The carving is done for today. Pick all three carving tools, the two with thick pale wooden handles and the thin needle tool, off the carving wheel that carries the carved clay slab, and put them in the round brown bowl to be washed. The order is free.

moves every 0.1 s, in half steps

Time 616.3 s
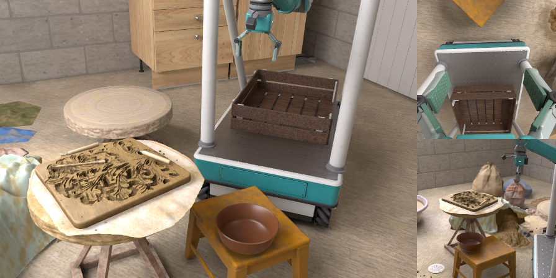C528 R538588545500600500405500532096

R500498502500500500460
R492500497498496500460
R477504491498492498460
R455512484496484499500
R438518477492474499460
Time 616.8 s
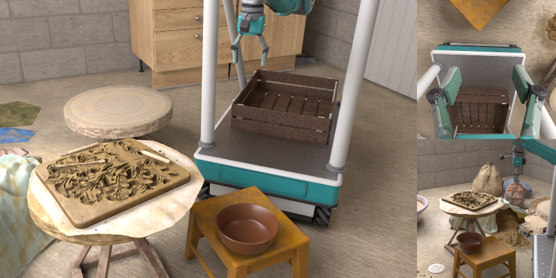C528 R531590542501600497403502523060

R427522472490468497460
R423524471490466497478
R423526471490466497500
R423528471492466499500
R423530471492466499500
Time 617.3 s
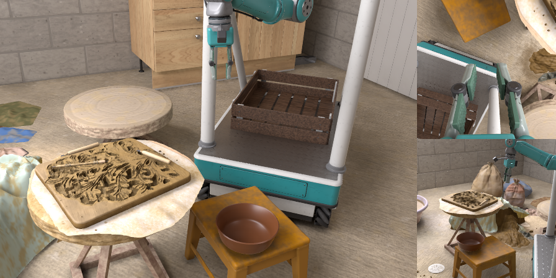C528 R510598534507599490401506491028

R425532470490466497500
R425534472490466497500
R426536474490466499500
R428536474490466499500
R430538474490466497500
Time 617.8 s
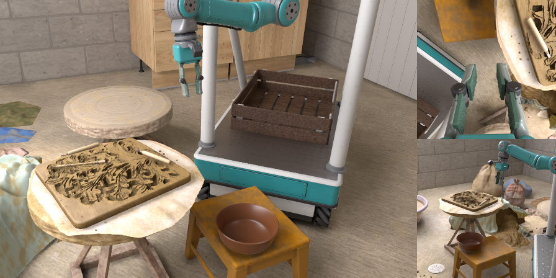C528 R490608526515598484409507459028

R430542474490468497500
R430544476490468497500
R432544476490466499500
R434546475490466499500
R436550477490466497500
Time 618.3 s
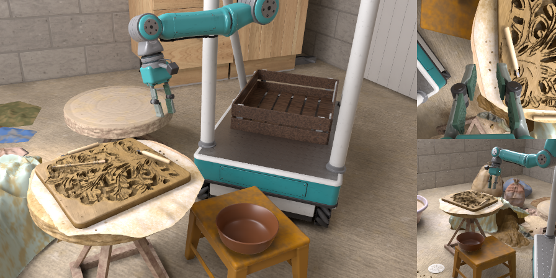C528 R471622519524595481427505431028

R438552477490466497500
R444558476490470499500
R452566477492476501500
R467562481496484501500
R486548488
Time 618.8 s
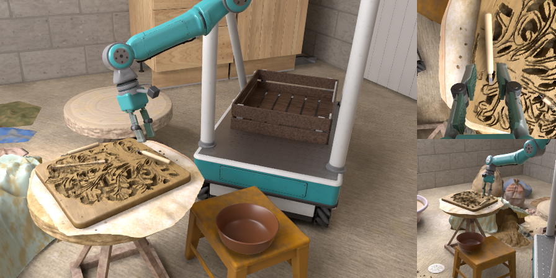C528 R458638513531593481445501417028

R497528494498498502500
R502510498
hold
R502498502
hold
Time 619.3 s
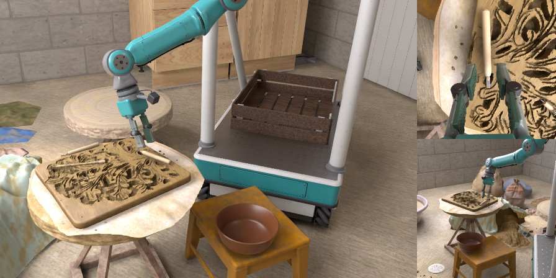C528 R458641513530593480445500416028

hold
hold
R502496500
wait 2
R500500502
R502512500
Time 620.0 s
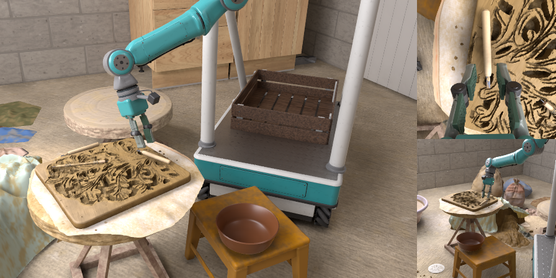C528 R458642512530593480445500416028

R505526495500502500500
R507530493
R505524495
R502512500
hold
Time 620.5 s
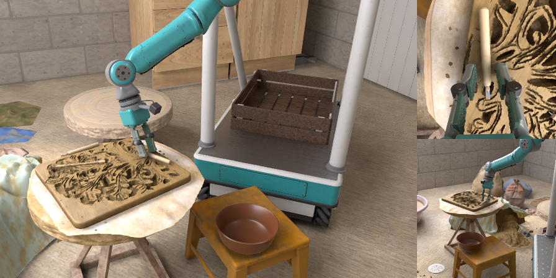C528 R459648511530593480444500417028

hold
R500498500500500502472
hold
R502496502500500500500
R502496502
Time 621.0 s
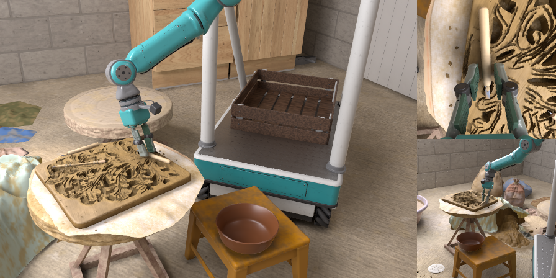C528 R459648511530593480444500417014

hold
hold
hold
hold
R504480501
R512462500
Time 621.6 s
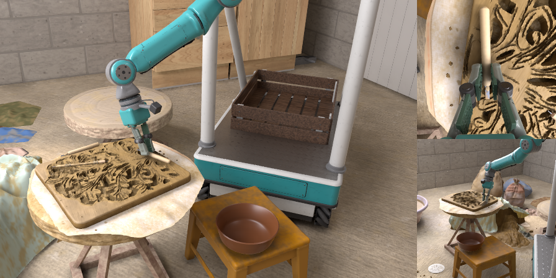C528 R459647511530593480444500417012

R538452495500504500500
R561446487500510500500
R580456478500520502500
R591472471501528504500
R598486466501532504500
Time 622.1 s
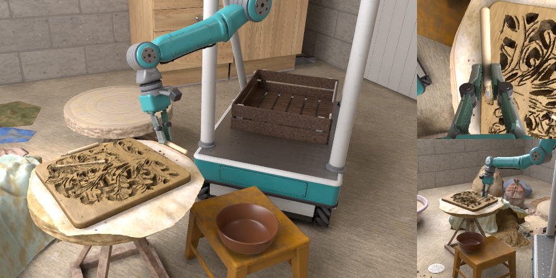C528 R476635506524594477433499426012

R598496464498534502500
R598504464498534502500
R598508464501532504500
R596514464501532504500
R594520464499532504500
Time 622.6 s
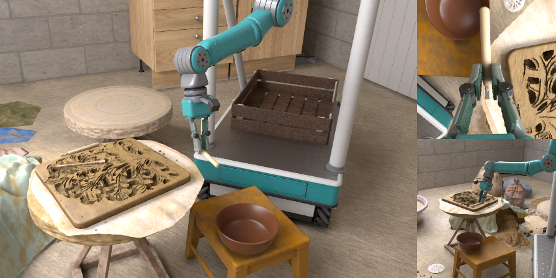C528 R502637496512595473414496450012

R590528465499534504500
R586538467499534504500
R581552470499532504500
R573562473499532504500
R561574477499532504500
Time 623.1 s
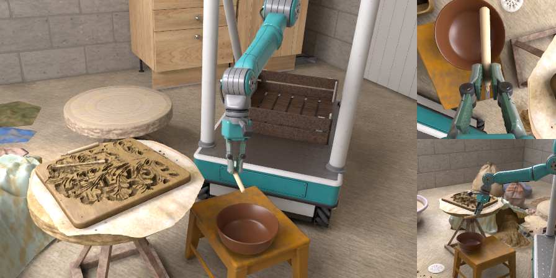C528 R524650487498596471403492479012

R550584481501532504500
R534590487501526504500
R521588493498516502500
R512570498498508500500
R504548501500502500500
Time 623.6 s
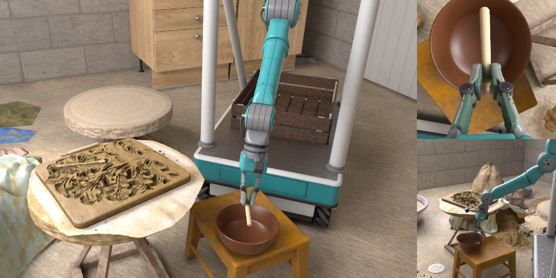C528 R533671484490596472401489498012

R502524502
hold
hold
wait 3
R498498500
hold
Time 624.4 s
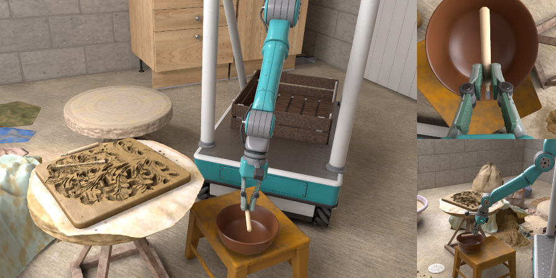C528 R533676484490596472401489499012

hold
hold
R501510508
R504524514
R504540514
R503548510
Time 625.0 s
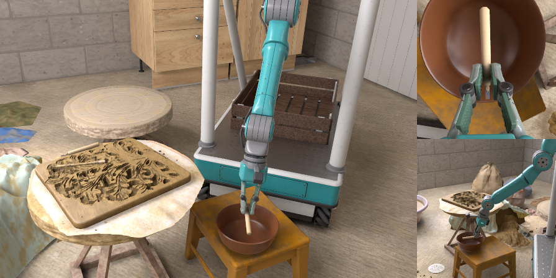C528 R533682486490596472401489499012

R503538506
R501522504500502500516
R500510502
hold
hold
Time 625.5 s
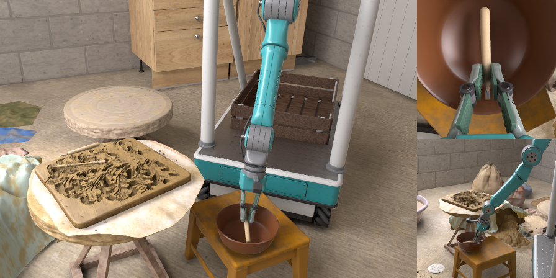C528 R534688486490595472401489500012

hold
hold
hold
hold
R500480500
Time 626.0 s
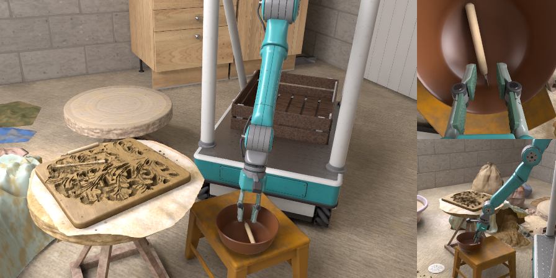C528 R534688486490596472401489500028

R498462500
R497446505
R492430503
R489418508
R481406509498506500500
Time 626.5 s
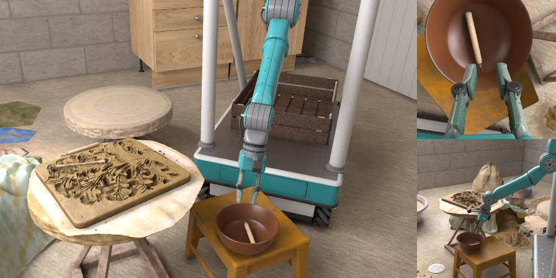C528 R532670487490596472401489500028

R469402513496514499500
R458404516494518499500
R447408522492520501500
R435416528492520501500
R426428531494522501500
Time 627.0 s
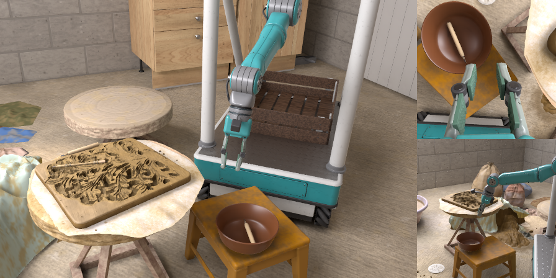C528 R520648492486594469402491516028

R418440534494522501500
R412448537494522501500
R407458540494522503500
R403468542494520503500
R401478543494520501500
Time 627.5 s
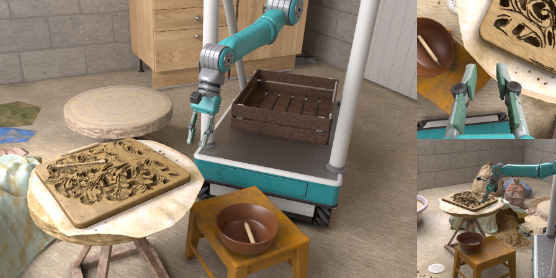C528 R494635504479592467407492537028

R399484543494522501500
R399488543494522503500
R399494545494522503500
R399498545494522501500
R399498543494522501500
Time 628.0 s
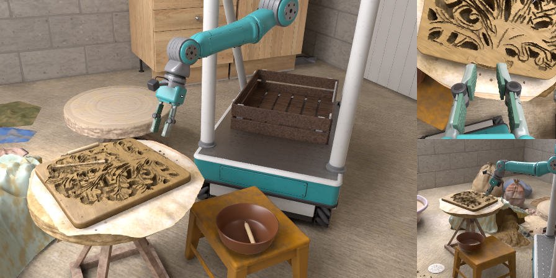C528 R467633515473590466416496555028

R399500543494522503500
R399502543494522503500
R397504543494522503500
R397506543494522501500
R399508541494520501500
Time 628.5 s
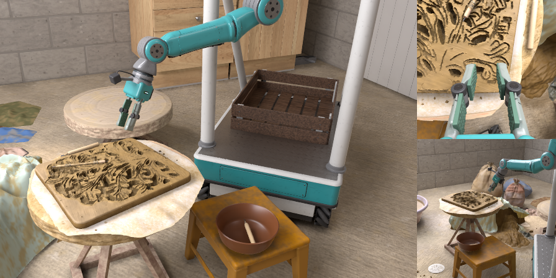C528 R439635527466588466429499570028

R401512539494518501500
R404522534496514501500
R413528529498510502500
R440528517
R469524507
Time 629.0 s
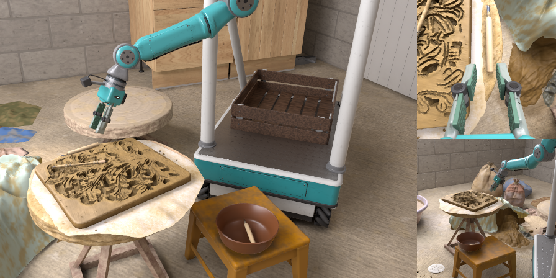C528 R418642533462586467435501576028

R488512502
hold
hold
R500498502
hold
R500500500
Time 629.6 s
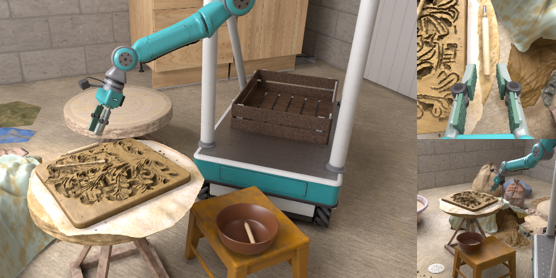C528 R417643534462586467435500576028

R497512496
R493524493
R489534492502500500500
R489536492
R491528493
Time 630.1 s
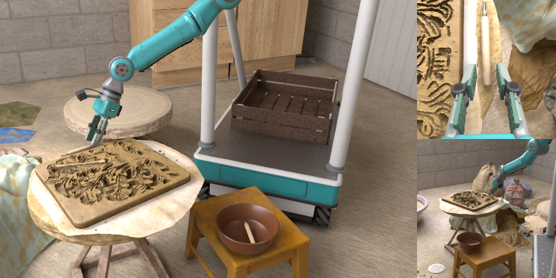C528 R415652531462587468435500576028

R495516497
hold
hold
R502498502
R502498502500500500472
hold
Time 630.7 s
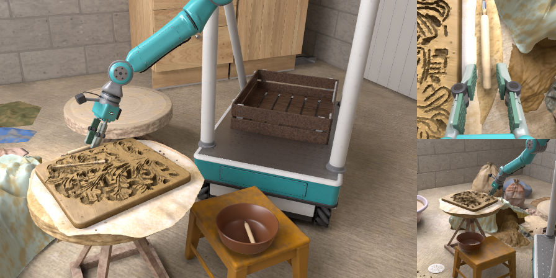C528 R414654531462587468435500576028

hold
R500498500
hold
hold
hold
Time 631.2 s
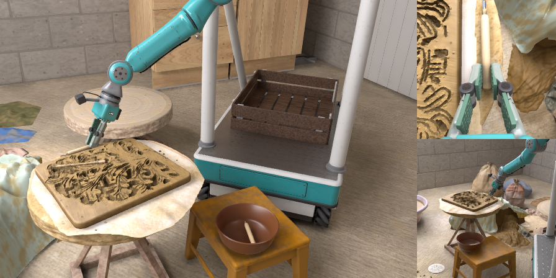C528 R414654531462587468435500576012

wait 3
R502496502
R504496501
hold
hold
R504478499
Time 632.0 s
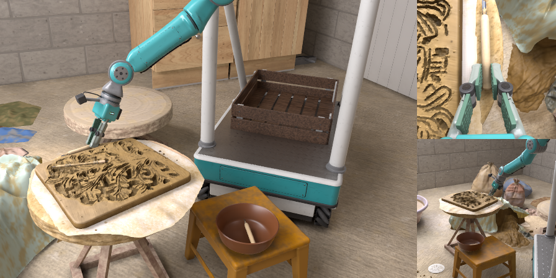C528 R414654531462587468435500576012

R512458500
R532442495
R547434489
R564436485500498500500
R582444478500494498500
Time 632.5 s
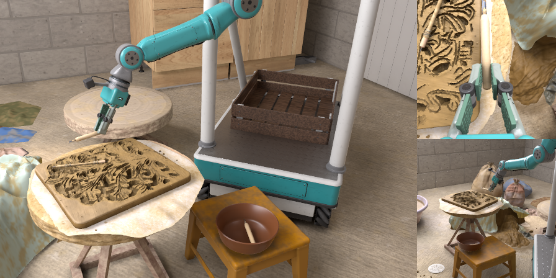C528 R424639529462587468435500576012

R595454470499492496500
R600464465501492494500
R602474465501492494500
R604480465499492494500
R606484462499490496500
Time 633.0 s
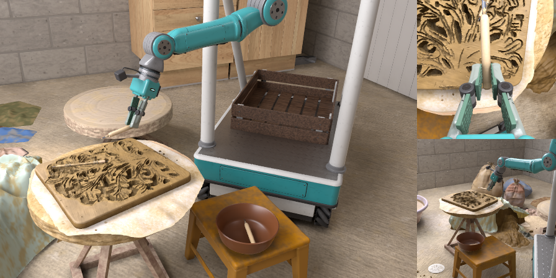C528 R451630520468589467430502571012

R606488462501490496500
R606492462501492494500
R603496461501492494500
R603498461499492494500
R606500462499490494500
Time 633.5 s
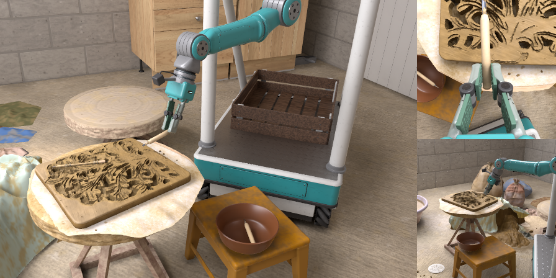C528 R479628509474590466425503566012

R606504462501490494500
R606510462501492494500
R603516461499492494500
R602522463499490494500
R600530463501490494500
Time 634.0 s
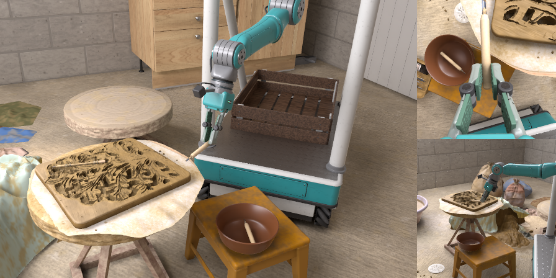C528 R505631500480592465421506561012

R598540464501492494500
R592552466499492494500
R583562470499492494500
R573576473501492494500
R562586479501492494500
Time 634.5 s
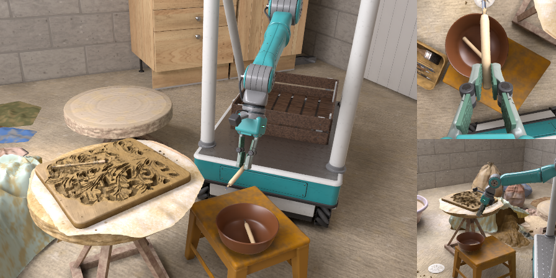C528 R531648490487593466417508555012

R546594485499494494500
R531598491499496496500
R518584495
R508562499
R504534499
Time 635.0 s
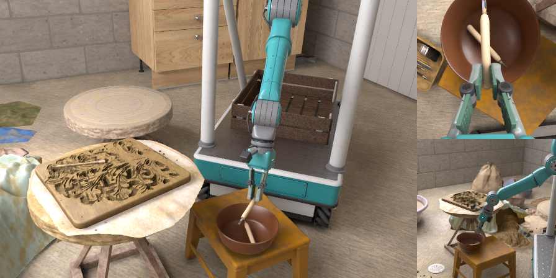C528 R538672487490593466415510552012

R502512500
hold
hold
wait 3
R498498500
hold
